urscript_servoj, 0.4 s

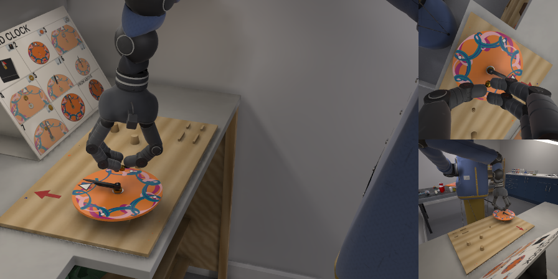R joints 111 3 -103 109 -68 8 146, 616 216 101, 12 10 -99, 63 77 15, 2, tips 0 -14 159, 15 12 161, -15 8 159. Torso joints 592. Base. Camera -61 734 631, 57 -66 -49, -75 -67 3
servoj([1.9444, 0.0584, -1.8047, 1.9088, -1.1861, 0.1394, 2.5525])
rq_move(252)
set_thumb([0.000, -0.014, 0.159])
set_index([0.015, 0.012, 0.161])
set_middle([-0.015, 0.008, 0.159])
set_torso([0.592])
set_base([0.000, 0.000, 0.0000])

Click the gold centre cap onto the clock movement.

servoj([1.9266, -0.0269, -1.8162, 1.7729, -1.2451, 0.2974, 2.4940])
rq_move(255)
set_thumb([0.000, -0.012, 0.157])
set_index([0.015, 0.009, 0.159])
set_base([0.000, 0.000, 0.0005])
